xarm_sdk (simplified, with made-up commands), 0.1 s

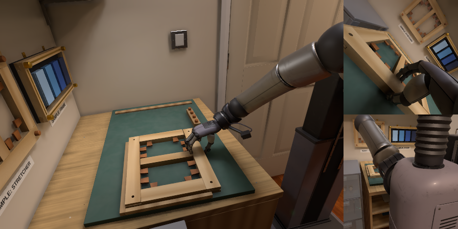R -51 -614 38, 0 -32 -95, -2 -95 32, 38, tips 13 10 104, 19 61 104, 5 61 103, -8 34 52. Base. Camera 437 -761 449, -88 13 -46, 19 98 -8
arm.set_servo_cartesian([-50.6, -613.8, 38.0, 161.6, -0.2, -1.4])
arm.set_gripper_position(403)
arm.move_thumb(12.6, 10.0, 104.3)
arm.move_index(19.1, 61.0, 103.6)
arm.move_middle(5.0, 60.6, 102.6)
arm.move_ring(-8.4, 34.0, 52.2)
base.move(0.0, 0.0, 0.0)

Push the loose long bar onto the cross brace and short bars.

arm.set_servo_cartesian([-50.4, -614.7, 37.5, 161.4, 0.2, -1.4])
arm.set_gripper_position(481)
arm.move_thumb(13.6, 9.2, 104.3)
arm.move_index(19.6, 71.1, 104.6)
arm.move_middle(5.0, 65.6, 102.6)
arm.move_ring(-8.4, 34.0, 52.3)
base.move(0.0, 0.1, 0.0)
